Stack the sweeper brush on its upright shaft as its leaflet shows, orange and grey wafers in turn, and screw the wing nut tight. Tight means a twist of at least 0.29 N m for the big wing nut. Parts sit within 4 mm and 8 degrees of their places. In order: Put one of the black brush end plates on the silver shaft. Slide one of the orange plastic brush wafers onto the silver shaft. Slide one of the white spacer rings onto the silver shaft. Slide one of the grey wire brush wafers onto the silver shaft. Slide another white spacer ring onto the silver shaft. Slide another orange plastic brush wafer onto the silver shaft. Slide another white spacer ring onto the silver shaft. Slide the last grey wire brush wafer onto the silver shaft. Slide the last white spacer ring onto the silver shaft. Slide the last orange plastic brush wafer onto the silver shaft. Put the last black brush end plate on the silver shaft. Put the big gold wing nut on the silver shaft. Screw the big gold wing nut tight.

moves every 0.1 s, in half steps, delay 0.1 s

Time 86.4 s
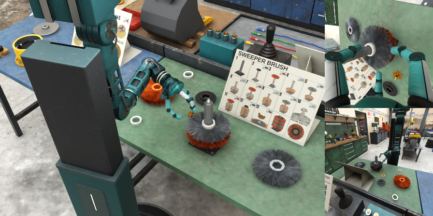C543 R506769535549580466447558561087t500446653i536521653m448530653e441734506

R450520582493446534500t500509500m510494500
R461524591491440535500t500505500m510494500
R467524596491438535500t500505500m505497500
R470524599493438534500t500503500m505497500
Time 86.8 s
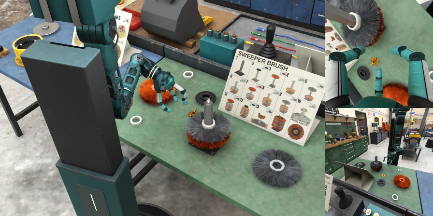C543 R495774553540589478416545529072t500455653i536521653m460523653e441734506

R471524601494436532500t500503499i497498499m503498499
R470526599495436529500t500509498i489494497m511494497
R470526599495436529500t500501500i501500500m502499500
R468526599497434528500
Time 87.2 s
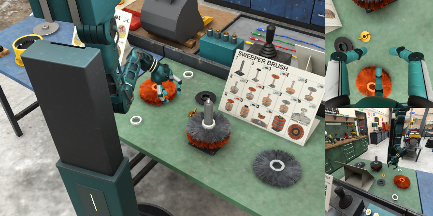C543 R488779574527596488404525485058t500462652i530517651m467519651e442734513

R466524600498434526500t500496501
R464524601500434525500
R462524601501434523500
R463524597503436522500
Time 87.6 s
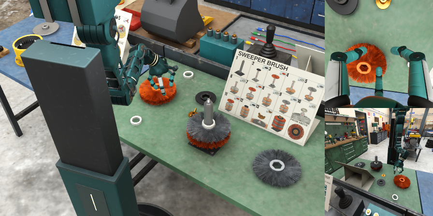C543 R480785595512599494420507441066t500458653i536521652m464521653e444732522

R462522589505440520500
R471516569505454515500
R480510547506468511500
R491504524
